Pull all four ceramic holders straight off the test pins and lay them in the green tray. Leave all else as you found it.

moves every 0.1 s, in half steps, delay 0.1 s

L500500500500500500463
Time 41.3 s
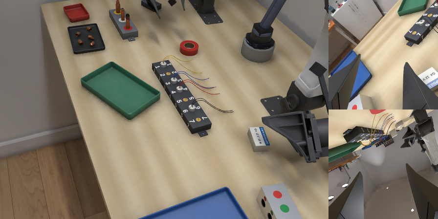C546 R507643490523529407596480518075 L556642380407536504528565571075

L497502503498508493500
L494508507496520484500
L486510513493534473500
L478510519489550466500
L475510522484558460500
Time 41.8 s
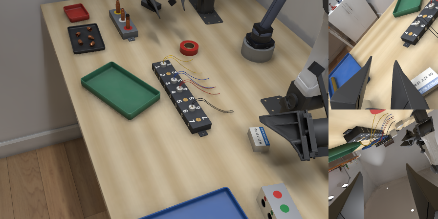C546 R507643490523529407596480518075 L554642381409540513537564567038

L472510525485562458500
L472510525483562458500
L473510523479562457500
L473510522475560458500
L474508518468560458500
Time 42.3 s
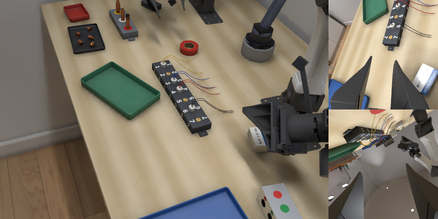C546 R507643490523529407596480518075 L548642387430558541571559539038

L475510516466558459500
L473510515461558460500
L471512513458556463500
L470514510456556465500
L469514508451554468500
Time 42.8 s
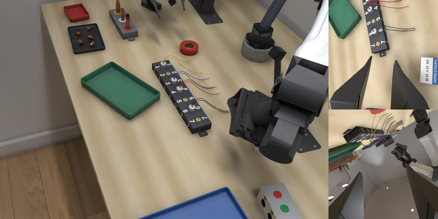C546 R507643490523529407596480518075 L541643393461577550588547497038

L467512507447554473500
L462508508441552479500
L462500510437550487500
L457496513435548494500
L451492513433546502500
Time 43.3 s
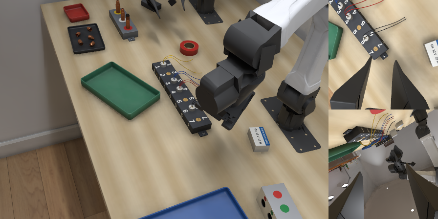C546 R507643490523529407596480518075 L535643399486592536583530453038

L444488513431546510500
L438484514432544520500
L437492516435544525500
L441506519437542530500
L444518522443542534500
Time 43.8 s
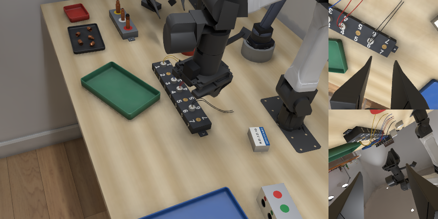C546 R507643490523529407596480518075 L527643406489599508561513422038

L448526523450542538500
L462536518462536533500
L472540511472528525500
L481542503481518517500
L492544500488510507500
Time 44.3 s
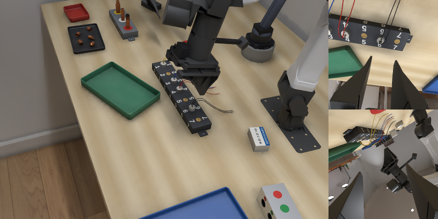C546 R507643490523529407596480518075 L522649412475596491539501408038

L499536498492504500500
L499524498
hold
hold
L498514499498500499500
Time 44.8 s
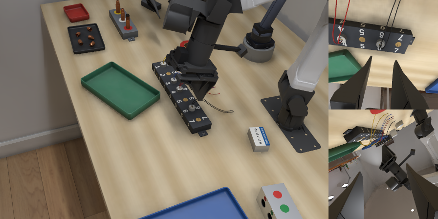C546 R507643490523529407596480518075 L522653412473596489538499407038

L489524503505492505500
L479534507509484511500
L477550508506484514500
L479560509502488515493
L484560506498492514500
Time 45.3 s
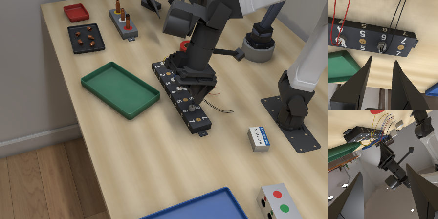C546 R507643490523529407596480518075 L521657412471595489541502409038

L489556501
L494544500495496509500
L498534499496498505500
L498522499
hold
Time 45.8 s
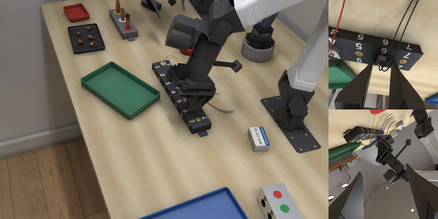C546 R507643490523529407596480518075 L521665413468594488543503410031

hold
L498508499496498501479
hold
hold
L503510497496498499500
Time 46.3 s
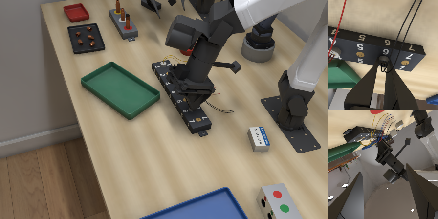C546 R507643490523529407596480518075 L520665413467594488542503410016

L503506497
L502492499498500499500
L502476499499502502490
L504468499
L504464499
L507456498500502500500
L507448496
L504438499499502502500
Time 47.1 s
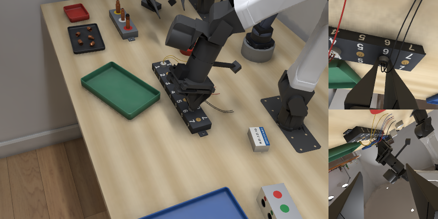C546 R507643490523529407596480518075 L520664413467594488542504409016

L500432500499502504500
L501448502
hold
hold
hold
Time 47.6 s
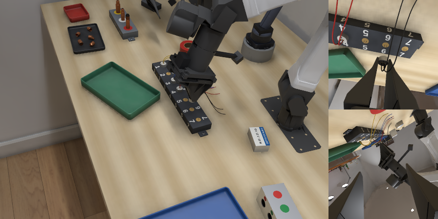C546 R507643490523529407596480518075 L520657413466593488542504409016

L500486500
hold
L496482501
L496472505501512498500
L489456511502526494500
